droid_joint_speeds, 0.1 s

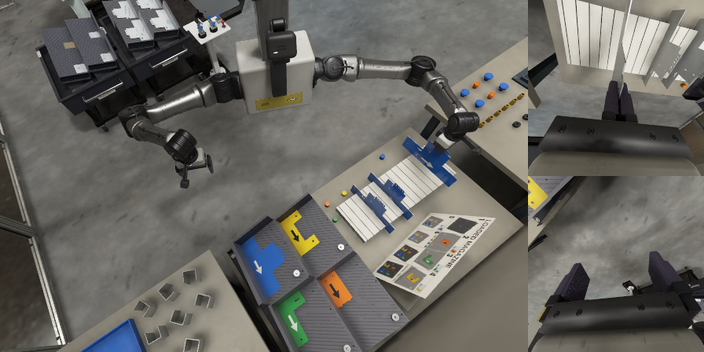R joints 113 68 -86 113 108 -109 49, 419 -360 451, 0 0 -100, 0 -100 0, 94. L joints 45 82 -34 90 86 -100 30, 434 602 298, 2 -4 -100, 43 -90 4, 1. Torso joints 263. Base. Camera 962 -119 1385, -45 0 -89, 15 98 -8

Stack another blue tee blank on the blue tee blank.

[-0.01, 0.00, 0.00, 0.01, -0.01, 0.01, 0.00, 0.00, -0.05, -0.31, 0.35, 0.35, 0.01, -0.14, 0.48, 1.00, 0.005, 0.000, 0.000, 0.00]
